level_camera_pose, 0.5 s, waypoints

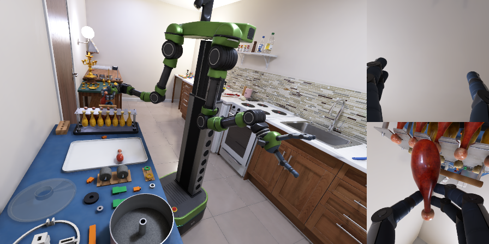R -551 404 1254, -9 25 -96, 91 42 2, 10, tips 0 -15 144, 12 16 146, -12 9 146. L 464 275 490, 47 -8 -88, 4 100 -7, 126, tips 0 75 145, 12 -74 147, -12 -74 147. Base. Camera 652, 6 39 92, 99 -15 0
R362601563491525404591542502010t500500500i500500500m500500500 L616569373547492412504600493126t500500500i500500500m500500500 B500500500

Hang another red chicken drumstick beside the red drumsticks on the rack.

R379623583517507402598511518000t500521490i500482492m500484493
